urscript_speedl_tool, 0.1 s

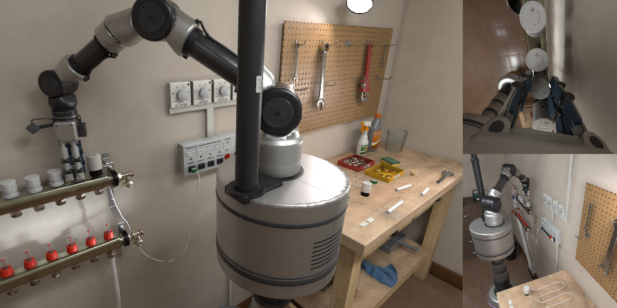R -460 372 816, 0 100 0, -33 0 94, 40. Camera 689, 1 36 93, 100 -2 0

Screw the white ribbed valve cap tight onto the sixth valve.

speedl(in_tool([0.000, 0.000, 0.000, 0.00, 0.01, -2.04]), a=5)
rq_move(161)
